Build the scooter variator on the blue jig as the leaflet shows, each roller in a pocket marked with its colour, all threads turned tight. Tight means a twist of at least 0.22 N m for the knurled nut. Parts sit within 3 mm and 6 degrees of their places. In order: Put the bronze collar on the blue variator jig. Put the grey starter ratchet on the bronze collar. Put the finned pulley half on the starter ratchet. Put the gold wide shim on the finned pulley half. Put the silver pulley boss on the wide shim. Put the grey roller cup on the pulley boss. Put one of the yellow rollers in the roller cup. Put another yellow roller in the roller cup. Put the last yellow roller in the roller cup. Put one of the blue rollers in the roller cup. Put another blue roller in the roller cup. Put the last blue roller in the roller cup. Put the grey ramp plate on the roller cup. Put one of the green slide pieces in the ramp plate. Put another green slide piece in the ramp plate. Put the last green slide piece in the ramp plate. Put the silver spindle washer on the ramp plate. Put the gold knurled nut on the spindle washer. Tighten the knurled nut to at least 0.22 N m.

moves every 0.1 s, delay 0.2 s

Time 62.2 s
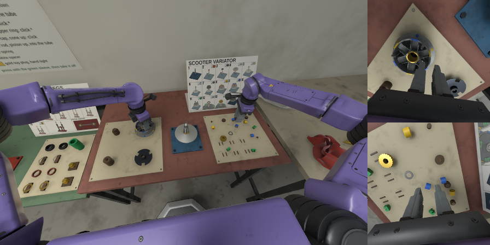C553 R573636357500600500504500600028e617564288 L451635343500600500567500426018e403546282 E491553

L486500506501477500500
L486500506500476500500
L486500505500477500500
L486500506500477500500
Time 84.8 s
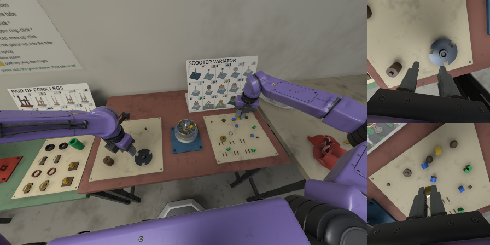C553 R570633356500600500598500479013e618565287 L440631307500600501593500463042e390531256 E491553

R443479480499503501500
R443479480
R443480479499503501500
R443480479500502500500
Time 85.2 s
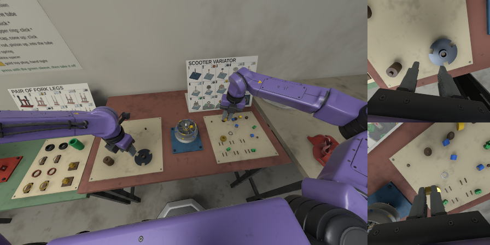C553 R550625349500600501597500476013e613562293 L440631307500600502593500463042e390531256 E491553

R443479479500503500500
R443479479
R444479479500502501500
R444480480500502501500
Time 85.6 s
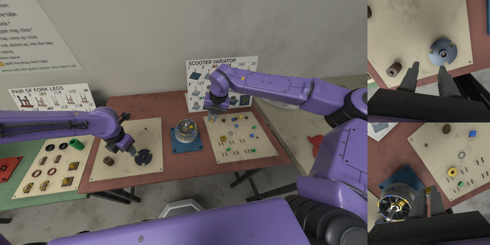C553 R530618341500600500596500473013e603558300 L440631307500600501593500463042e390531257 E491553

R447483481500503501500
R454493483
R464505487500502500500
R478519492
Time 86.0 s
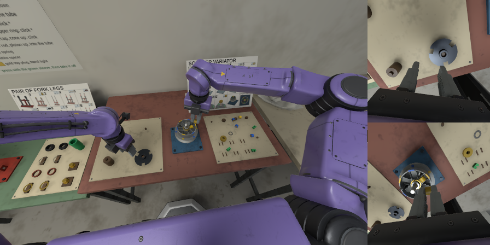C553 R511611334500600500595500470013e590553307 L440631307500600502593500463042e390531257 E491553

R490529497
R498529499
R501522500
R501511500
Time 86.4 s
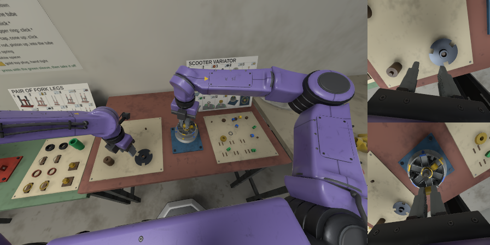C553 R501616331500600500595500468013e582554310 L440631307500600502593500463042e390531257 E491553

R500505500
R500501500
hold
hold
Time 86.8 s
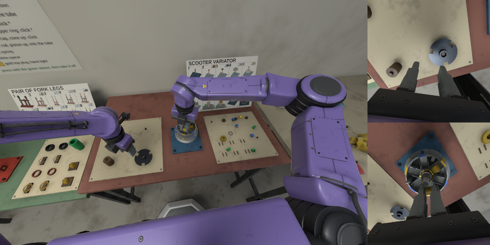C553 R501622331500600500595500468013e582557311 L440631307500600502593500463042e390531256 E491553

hold
R500501500500499500500
R500503501
R500505501
R500506501
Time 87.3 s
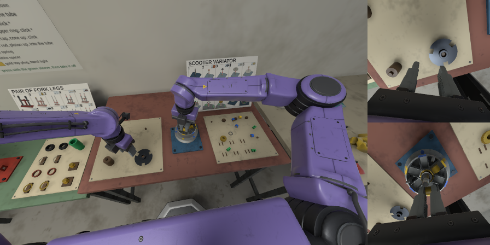C553 R501622331500600500595500469013e582557311 L440631307500600502593500463042e390531257 E491553

R500507500
R500507500
R500506499
R500506499
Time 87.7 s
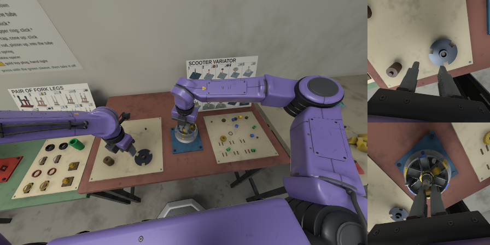C553 R501624331500600500595500469013e582558311 L440631307500600502593500463042e390531256 E491553

R500506499
R500506500
R500505501500502500500
R499504501500504500500
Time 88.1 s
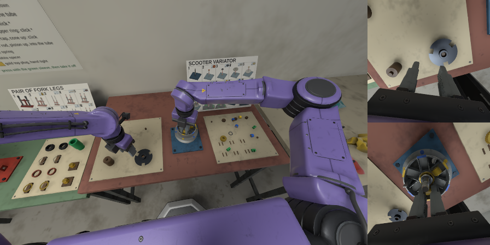C553 R501626331500600500595500469013e582559312 L440631307500600502593500463042e390531257 E491553

R499503501500505500500
R499502501500505500510 L500500500
R500502501500503500503
hold
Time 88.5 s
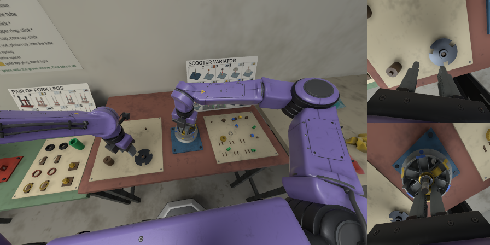C553 R501627331500600500594500465013e582560312 L440631307500600502593500463042e390531257 E491553

hold
hold
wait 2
R500492500
R500482500
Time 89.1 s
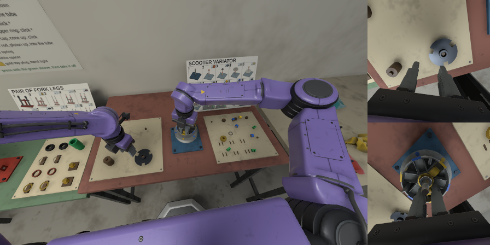C553 R501628331500600500593500463016e582560312 L440631307500600502593500463042e390531256 E491553

R500466500
R502457500
R510459504500499500500
R521471509500498500512
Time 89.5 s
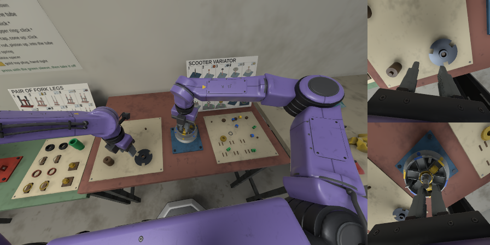C553 R501621331500600500593500463016e582558311 L440631307500600501593500463042e390531256 E491553

R535491517500497500500
R546508523500496500500
R553519526500496500500
R555522527500496500500
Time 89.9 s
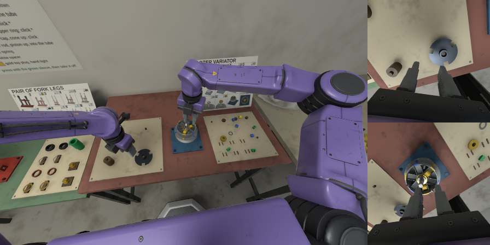C553 R509612335500600500594500466028e587553308 L440631307500600502593500463042e390531257 E491553

R555522526500496500500
R554521526500496500500
R554521527500495499500
R554521527500496499500e522514486
